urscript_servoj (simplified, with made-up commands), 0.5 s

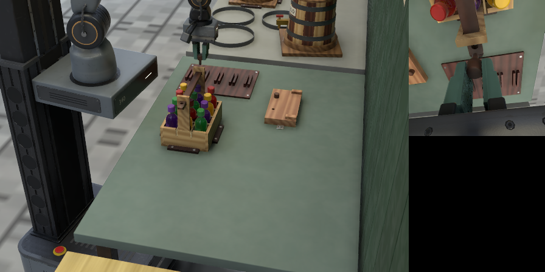R joints -19 5 128 0 46 -80, 376 112 208, 0 0 -100, -99 -16 0, 15. Torso joints 529. Base. Camera 1018 -1358 993, -33 76 -56, 92 39 -1
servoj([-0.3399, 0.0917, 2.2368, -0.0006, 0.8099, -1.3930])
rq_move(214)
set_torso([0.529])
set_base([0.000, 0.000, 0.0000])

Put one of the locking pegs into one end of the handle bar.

servoj([-0.3260, 0.1550, 2.2614, -0.0004, 0.7230, -1.4066])
rq_move(232)
set_base([0.000, 0.000, -0.0003])
